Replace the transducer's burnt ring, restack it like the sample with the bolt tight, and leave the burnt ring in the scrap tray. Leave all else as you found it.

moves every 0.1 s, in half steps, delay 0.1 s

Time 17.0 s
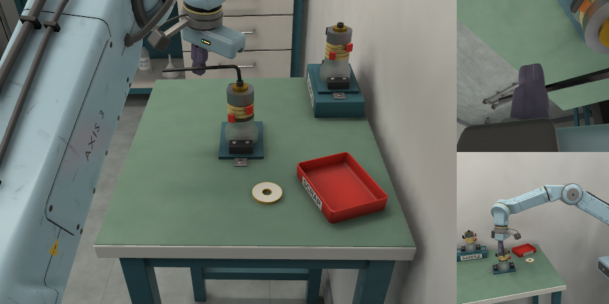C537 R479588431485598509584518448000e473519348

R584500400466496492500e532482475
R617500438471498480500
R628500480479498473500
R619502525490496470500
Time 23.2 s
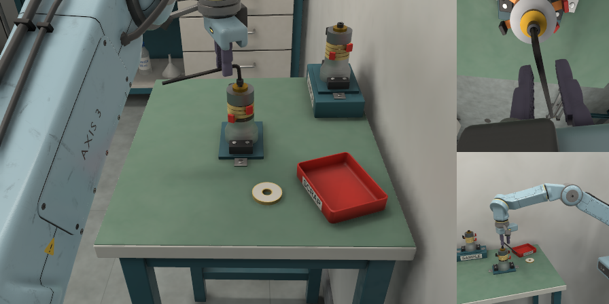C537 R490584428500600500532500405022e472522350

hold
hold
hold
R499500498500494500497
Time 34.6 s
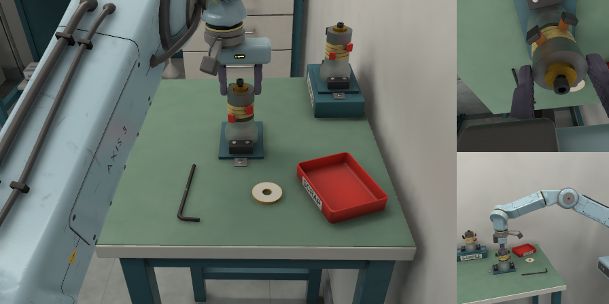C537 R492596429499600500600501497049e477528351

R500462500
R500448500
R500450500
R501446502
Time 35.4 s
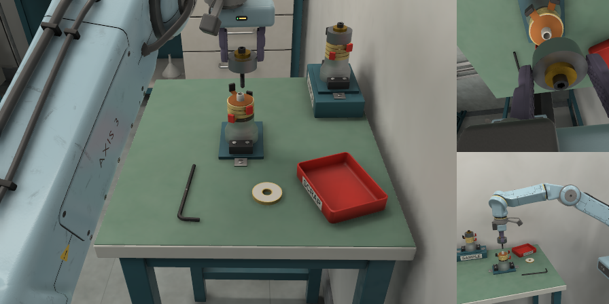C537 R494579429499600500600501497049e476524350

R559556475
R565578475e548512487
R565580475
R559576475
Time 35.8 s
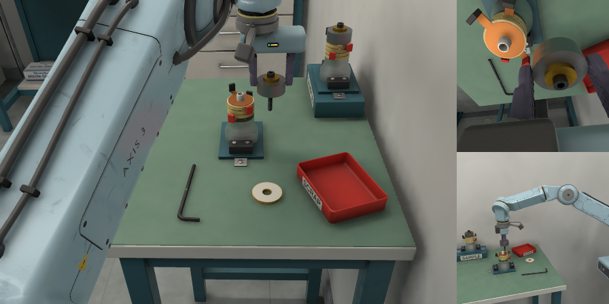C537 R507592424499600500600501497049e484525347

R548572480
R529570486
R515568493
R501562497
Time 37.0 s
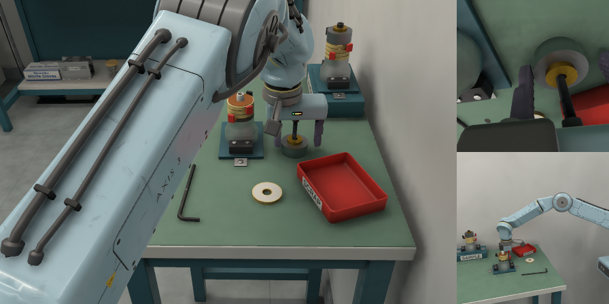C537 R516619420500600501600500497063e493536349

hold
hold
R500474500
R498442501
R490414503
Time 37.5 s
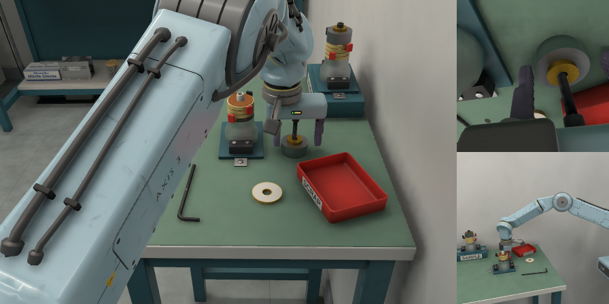C537 R516617420500600500600500497063e493535349

R479400507500500500509
R452404513
R426420517
R407444523
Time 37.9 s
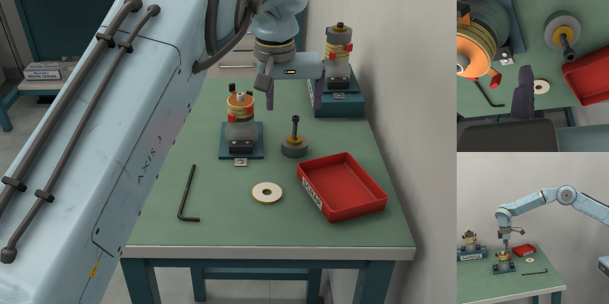C537 R510597421500600501600500497072e487525346

R405466524
R430502518
R461530510
R486528502
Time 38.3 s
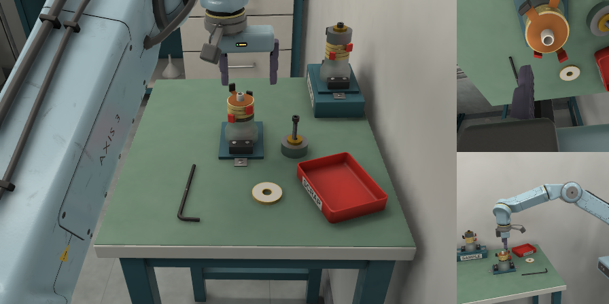C537 R492590426500600501600500497072e477521348

hold
hold
hold
R508516512500500500488
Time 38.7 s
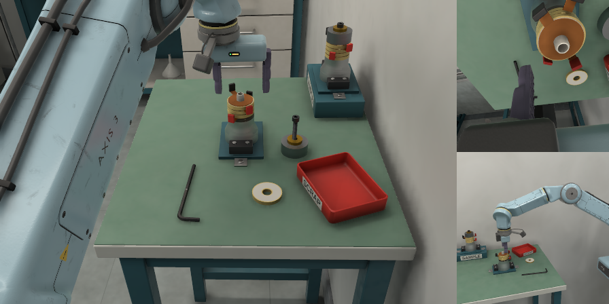C537 R490593426500600500600500497072e476522348

R511532522
R508548518
R502548506
R502536499
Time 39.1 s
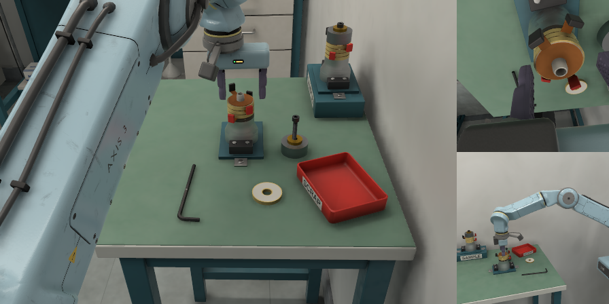C537 R491600429500600500600500497060e477528352

R502522499
R502510499
R504502499
hold
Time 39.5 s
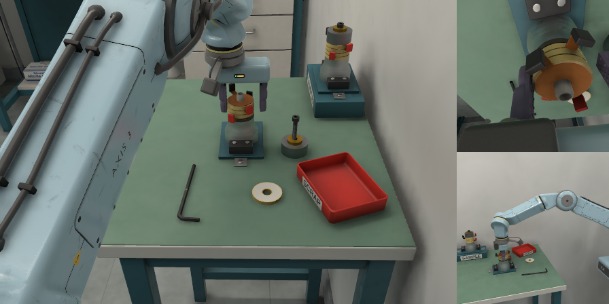C537 R492605429500600500600500497060e478530353

hold
R502500499500500500460
R502500499500500500460
R502500499500500500460
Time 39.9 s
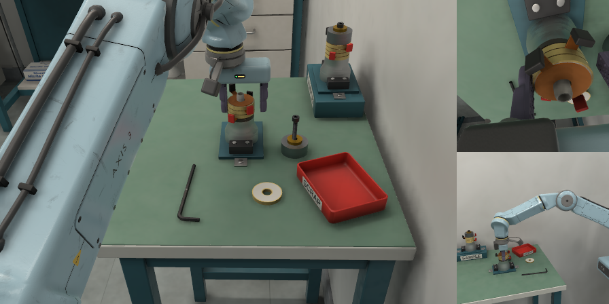C537 R492605429500600500600500497060e478530353

R502500499500500500460
R502498499500500500490
R502498499499500498490
R502498499499500498490
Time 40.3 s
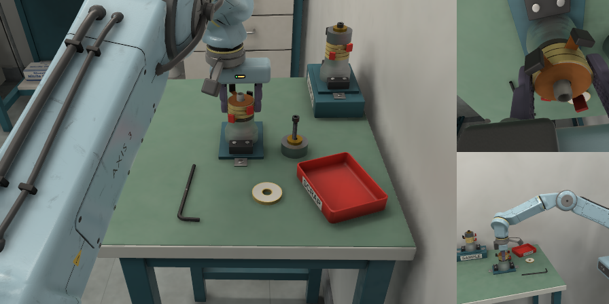C537 R492605429500600500600500497049e478530353

hold
hold
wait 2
R502480499500500500500
R503462501
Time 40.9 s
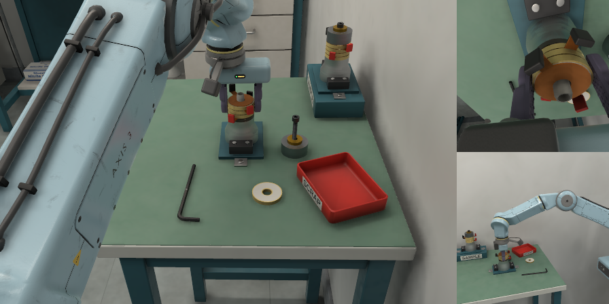C537 R492605429500600500600500497049e478531353

R503452501
R503450501
R503440501
R497436499
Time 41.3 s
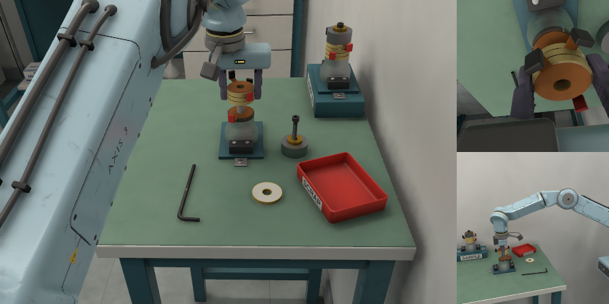C537 R492597429499600500600501497049e477528351

R467464488e489466485
R440502475
R428536471
R428556471
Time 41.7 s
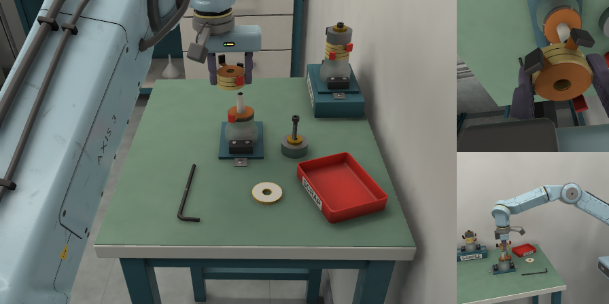C537 R486590426500600500600500497049e475521348

R428566471
R430564470
R430564470
R436562472
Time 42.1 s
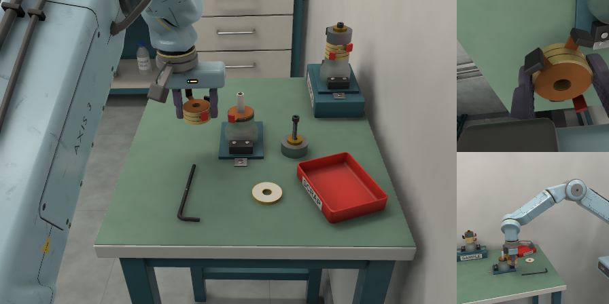C537 R470604420500600500600500497049e469517347

R451556478
R473542488
R487524494
hold
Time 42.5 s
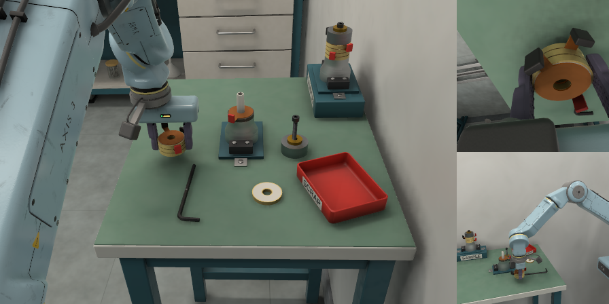C537 R459617415500600500600500498049e464519349

hold
hold
R501510502
R500522500
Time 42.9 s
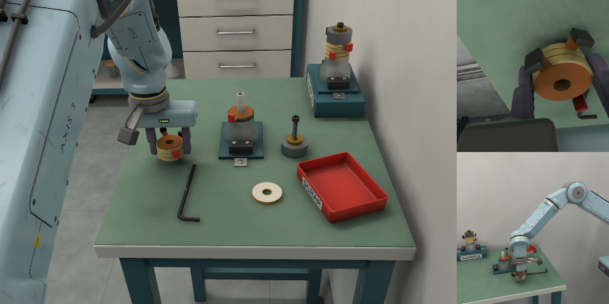C537 R459618415500600500600500497049e464519350

R500522500
R500510500
R500502500
R500502500500502500513
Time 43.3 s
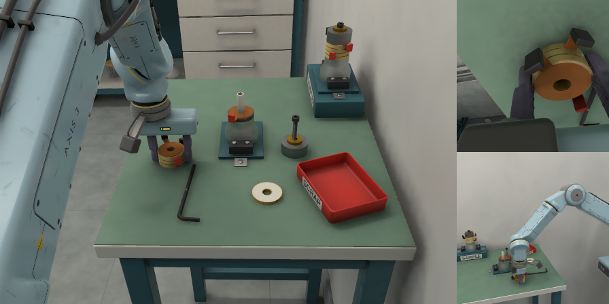C537 R459622415500600500600500497049e464522351

R497500499
R497494499
R497474499
R500450500
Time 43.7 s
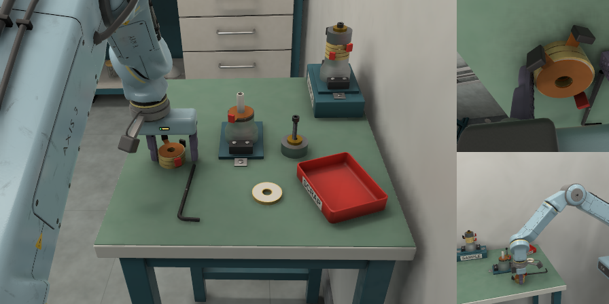C537 R458621415499600500600501497062e464521351

R505422503
R517408507500502500500
R549418514500518500500
R580442521500536500493
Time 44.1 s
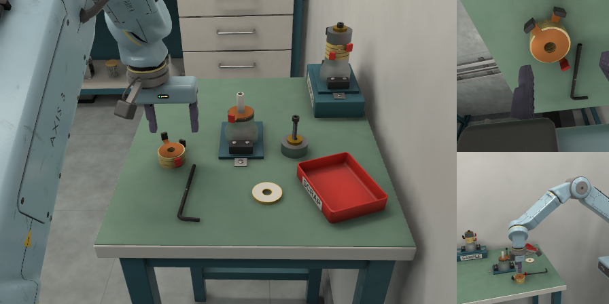C537 R461604416500600501600500494062e464514346

R598462525500544500500
R600472525500544500500
R584482521499536498500
R564486517499528498500
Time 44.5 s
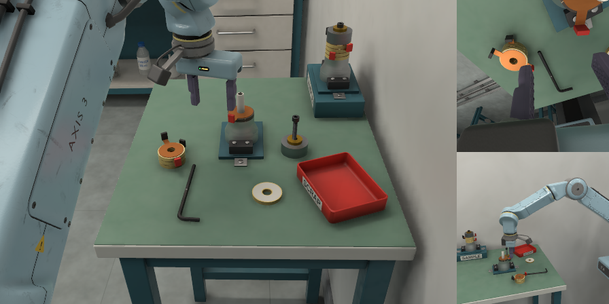C537 R482596421500600500593500463055e470516346

R535492510500514500500
hold
R500502500500500500500
hold
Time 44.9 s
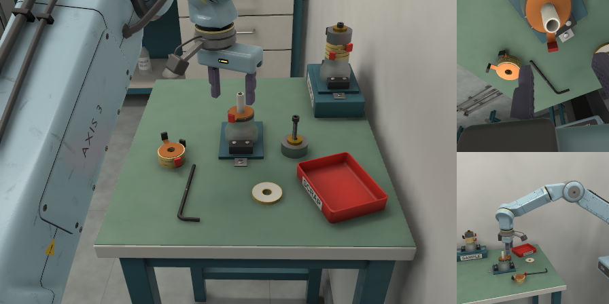C537 R488594423500600500589500455055e473519347

hold
hold
R510518493500502500467
R520536485
R521546487
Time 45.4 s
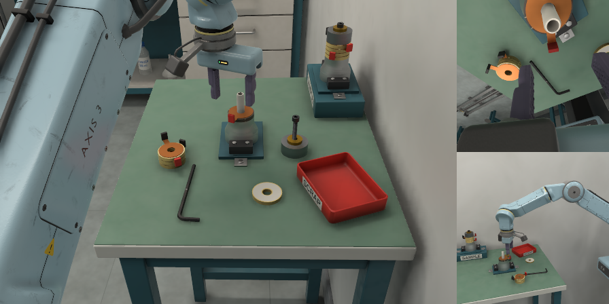C537 R489596423500600500589500455054e473519347

R508544493e516514503
R501532497
R502516499
R502506499
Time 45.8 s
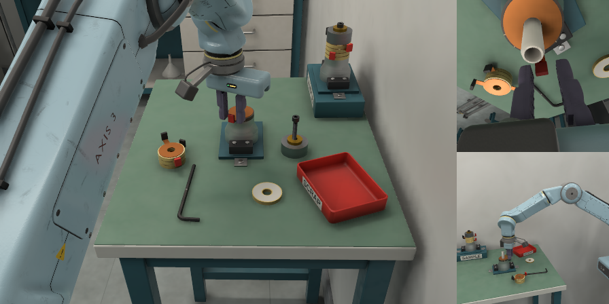C537 R491605421500600500589500454022e476522348

R504502499
hold
hold
R500500500500500500477
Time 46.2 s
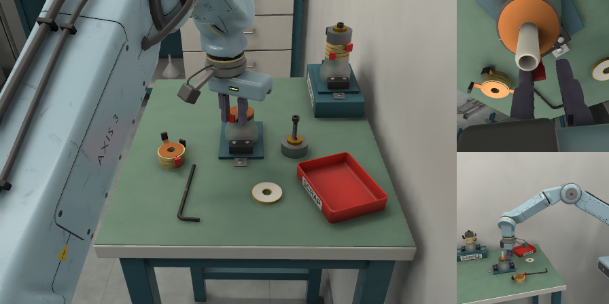C537 R492606421500600500589500454022e477522348

hold
hold
hold
hold
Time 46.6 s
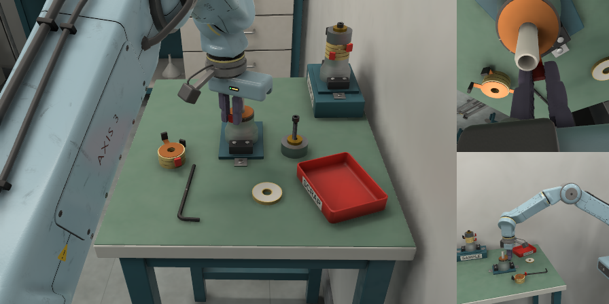C537 R492606421500600500589500454011e477522348

hold
hold
hold
R498484501
